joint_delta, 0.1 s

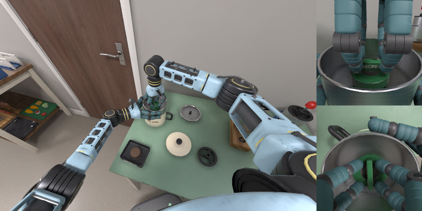R joints 72 30 -74 77 73 -93 -51, 551 -154 141, 0 0 -100, -10 100 0, 16, tips 19 -16 130, 19 16 131, -19 16 131, -19 -16 131. L joints 40 -2 -42 44 118 -53 -11, 552 -142 122, 13 -99 -9, -99 -13 1, 112, tips 19 72 127, 19 -69 129, -19 -69 129, -19 71 128. Torso joints 719. Base. Head -19 49. Camera 129 -26 636, 62 -21 -76, -32 -95 0

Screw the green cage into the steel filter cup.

R492500503498494504726499t500500500i500500500m500500500r500500500 L500501499502499500501498t500487505i500534507m500532507r500462508 B500500500
